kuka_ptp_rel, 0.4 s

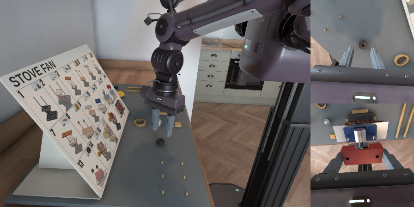R joints 132 9 -115 94 -71 47 -8, 432 -3 231, -14 0 -99, 1 -100 0, 91. L joints 117 50 -129 106 -69 11 13, 472 270 67, 0 0 -100, 77 -64 0, 40. Torso joints 776. Base. Camera 499 789 381, 0 -91 -40, -100 -2 5

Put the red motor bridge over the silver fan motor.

R: PTP_REL {A1 -0.43, A2 -1.73, A3 -1.97, A4 -3.86, A5 -0.09, A6 0.96, A7 -2.86}
R: GRIP(81.4)
L: PTP_REL {A1 -0.02, A2 -0.03, A3 0.00, A4 -0.06, A5 0.01, A6 0.02, A7 -0.02}
